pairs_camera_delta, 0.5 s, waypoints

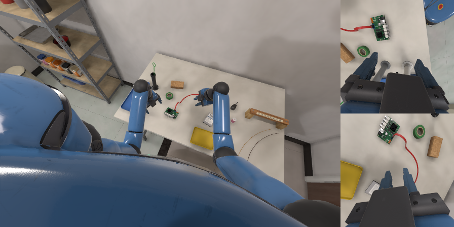R 174 -76 843, -33 18 93, -21 -97 11, 30. L -107 -45 838, 14 37 92, -76 63 -14, 94. Camera 901, 0 -46 -89

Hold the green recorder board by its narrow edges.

R: position x=-60 y=+19 z=+41 rotation rx=-5.5 ry=-10.6 rz=+30.7 | L: position x=+85 y=-7 z=+57 rotation rx=-12.6 ry=-3.6 rz=-15.6
